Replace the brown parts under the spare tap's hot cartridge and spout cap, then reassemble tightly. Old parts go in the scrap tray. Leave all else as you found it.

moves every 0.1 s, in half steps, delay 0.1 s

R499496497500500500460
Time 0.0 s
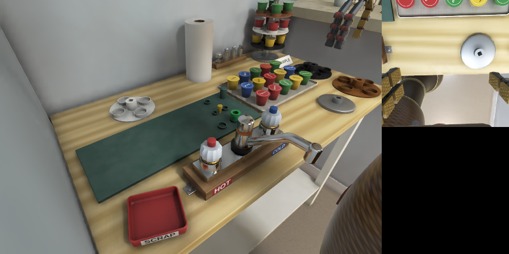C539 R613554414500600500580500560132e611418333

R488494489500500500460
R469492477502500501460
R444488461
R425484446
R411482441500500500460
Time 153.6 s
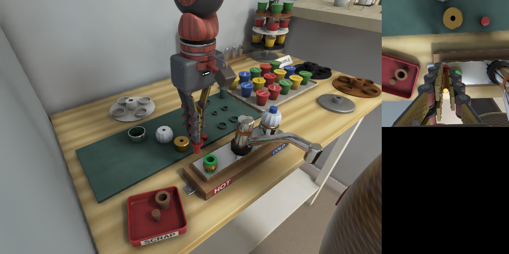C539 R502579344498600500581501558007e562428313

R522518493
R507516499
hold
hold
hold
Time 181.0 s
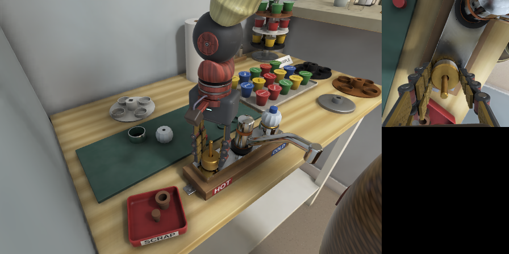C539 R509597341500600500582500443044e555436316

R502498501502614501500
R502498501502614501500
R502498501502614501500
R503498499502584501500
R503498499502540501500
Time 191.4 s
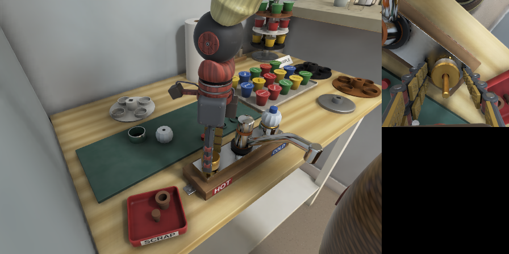C539 R509596341499600500479500402059e556436316

R493410505500432500500
R473410513500416500500
R447434524500410500500
R422472535501408498500
R407506543501410498500
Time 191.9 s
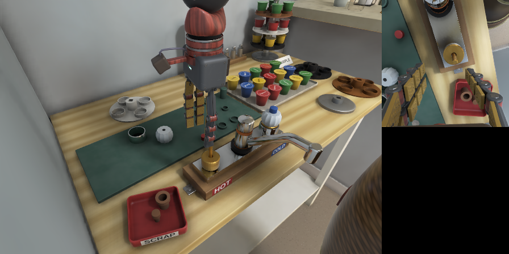C539 R501577345499600501544501410071e562428312

R402528543500410500500
R402534543500410500500
R407536543500410500500
R407534543501410503500
R409536542501410503500
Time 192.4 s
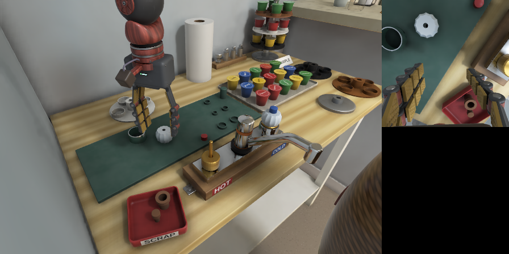C539 R472586358501600500598499480071e541445322

R413538540501410503500
R428540532501410503500
R452536522501410503500
R476524512501426503500
R494510503501462503500
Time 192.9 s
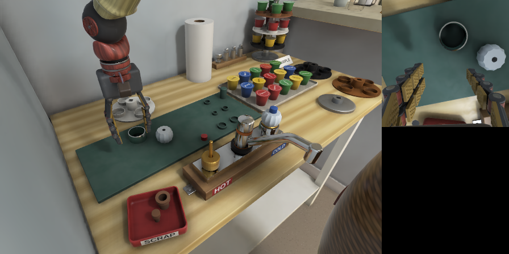C539 R456596365501600500586499550071e530459327

hold
R504496500501500503500
hold
hold
hold
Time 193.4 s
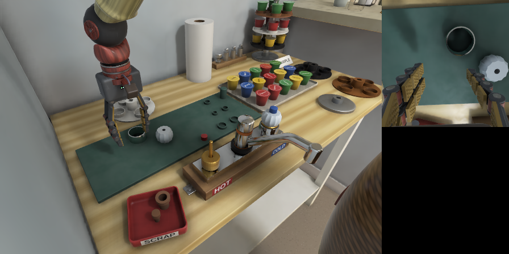C539 R455597365500600500581500559071e529460328

R501488514
R501484532
R498498558
R498524572
R498546558
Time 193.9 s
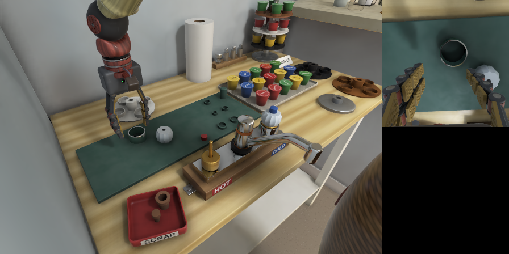C539 R455597374500600500581500559071e529462331

R501554532
R502546508
R503528499
R505510496
hold
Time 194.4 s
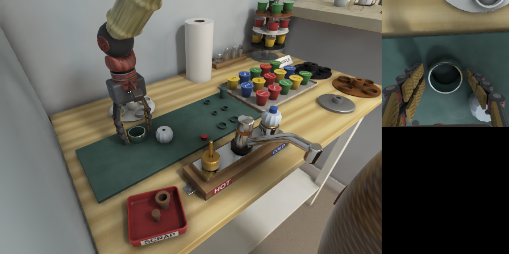C539 R454609380500600500581500558071e526473337

hold
R504498502500500500479
hold
hold
hold
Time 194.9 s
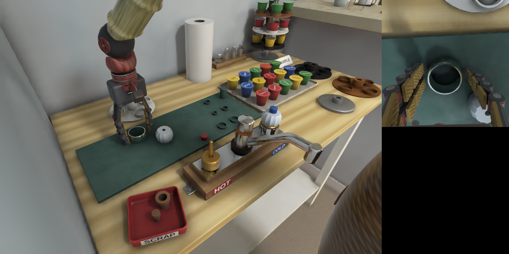C539 R454609380500600500581500558071e526473337

hold
hold
hold
hold
hold
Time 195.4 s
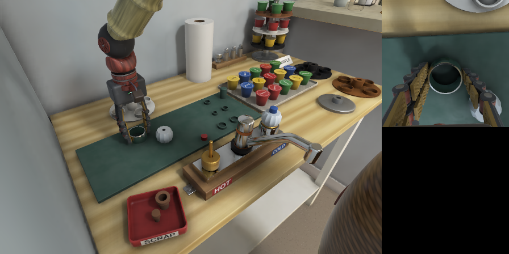C539 R454609380500600500581500558055e526473337

hold
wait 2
R504476497
R507452495
R522426484
R545418472
